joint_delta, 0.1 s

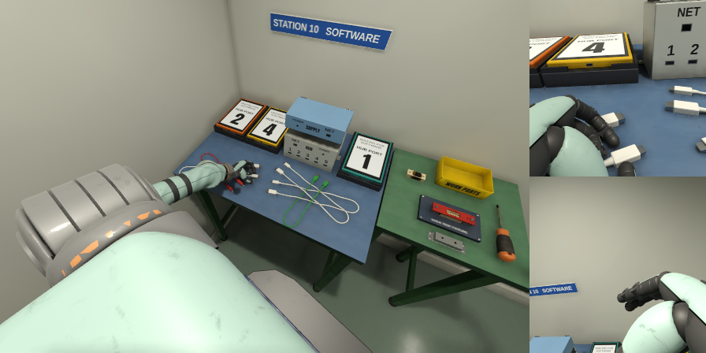R joints 64 84 -18 111 -88 68 -130, 428 -183 601, -1 84 -54, 100 5 4, 81, tips 13 -10 103, 18 89 104, 3 90 105. L joints -13 44 -5 89 67 -21 40, 388 426 -1, 38 -54 -76, -82 -58 0, 11, tips 14 -23 91, 14 -56 91, 5 -37 63. Torso joints 336. Base. Head 43 52. Camera 68 51 658, 42 42 -80, 68 -73 -3

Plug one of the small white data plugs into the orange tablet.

L500500500500500500500494t500495500i500505500m500500500 B500500500
